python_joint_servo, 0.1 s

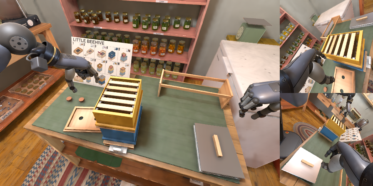R joints -24 70 51 119 115 -97 -47, 323 -387 1072, 0 0 -100, 31 95 0, 9, tips 15 30 125, 15 65 125, 6 43 74, -10 40 66, -21 39 60. L joints 84 53 -67 108 95 -71 -5, 511 153 1091, 0 0 -100, -51 86 0, 48, tips 15 -4 125, 15 -91 125, 6 -43 75, -10 -40 66, -21 -39 60. Torso joints 707. Base. Camera 130 -9 1419, 69 -8 -72, -12 -99 0
right.servo_j([-0.425, 1.218, 0.890, 2.076, 2.013, -1.695, -0.820])
right.gripper.move(0.009)
right.move_thumb(0.015, 0.030, 0.125)
right.move_index(0.015, 0.065, 0.125)
right.move_middle(0.006, 0.043, 0.074)
right.move_ring(-0.010, 0.040, 0.066)
right.move_little(-0.021, 0.039, 0.060)
left.servo_j([1.458, 0.928, -1.176, 1.884, 1.655, -1.237, -0.089])
left.gripper.move(0.048)
left.move_thumb(0.015, -0.004, 0.125)
left.move_index(0.015, -0.091, 0.125)
left.move_middle(0.006, -0.043, 0.075)
left.move_ring(-0.010, -0.040, 0.066)
left.move_little(-0.021, -0.039, 0.060)
torso.move(0.707)
base.move(0.000, 0.000, 0.000)

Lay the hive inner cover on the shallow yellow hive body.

right.move_index(0.015, 0.064, 0.125)
right.move_middle(0.006, 0.043, 0.073)
left.servo_j([1.382, 0.935, -1.165, 1.798, 1.740, -1.234, -0.367])
left.gripper.move(0.042)
left.move_thumb(0.015, -0.006, 0.125)
left.move_index(0.015, -0.088, 0.125)
left.move_middle(0.006, -0.043, 0.074)
left.move_ring(-0.010, -0.041, 0.066)
left.move_little(-0.020, -0.039, 0.060)
